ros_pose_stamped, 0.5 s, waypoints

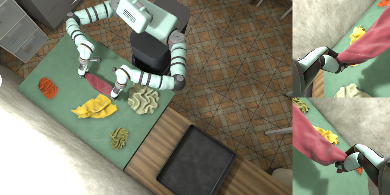R 656 -115 132, 0 0 -100, 100 0 0, 0, tips 13 33 104, 14 46 105, 3 43 105. L 655 113 132, 1 0 -100, -100 0 -1, 0, tips 16 -36 103, 19 -47 106, 5 -40 103. Base. Camera 789 436 1245, -20 -15 -97, -57 82 -1
right_pose: {position: {x: 0.6562, y: -0.1151, z: 0.1325}, orientation: {x: 0.708, y: 0.707, z: 0.002, w: 0.001}}
right_gripper: {position: 0.0000}
right_thumb: {thumb_x: 0.0134, thumb_y: 0.0327, thumb_z: 0.1038}
right_index: {index_x: 0.0139, index_y: 0.0464, index_z: 0.1048}
right_middle: {middle_x: 0.0030, middle_y: 0.0431, middle_z: 0.1046}
left_pose: {position: {x: 0.6551, y: 0.1134, z: 0.1316}, orientation: {x: -0.708, y: 0.707, z: -0.003, w: 0.001}}
left_gripper: {position: 0.0000}
left_thumb: {thumb_x: 0.0161, thumb_y: -0.0361, thumb_z: 0.1031}
left_index: {index_x: 0.0189, index_y: -0.0467, index_z: 0.1061}
left_middle: {middle_x: 0.0046, middle_y: -0.0401, middle_z: 0.1034}
base: {forward: 0.0000, left: 0.0000, turn_left: 0.000}

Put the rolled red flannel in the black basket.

right_pose: {position: {x: 0.6562, y: -0.1152, z: 0.1325}, orientation: {x: 0.708, y: 0.707, z: 0.002, w: 0.001}}
right_thumb: {thumb_x: 0.0156, thumb_y: 0.0547, thumb_z: 0.0938}
right_index: {index_x: 0.0166, index_y: 0.0316, index_z: 0.0985}
right_middle: {middle_x: 0.0044, middle_y: 0.0359, middle_z: 0.1004}
left_pose: {position: {x: 0.6551, y: 0.1133, z: 0.1317}, orientation: {x: -0.708, y: 0.707, z: -0.003, w: 0.001}}
left_thumb: {thumb_x: 0.0159, thumb_y: -0.0562, thumb_z: 0.0931}
left_index: {index_x: 0.0169, index_y: -0.0292, index_z: 0.0976}
left_middle: {middle_x: 0.0038, middle_y: -0.0366, middle_z: 0.1011}
base: {forward: 0.0011, left: 0.0102, turn_left: 0.000}
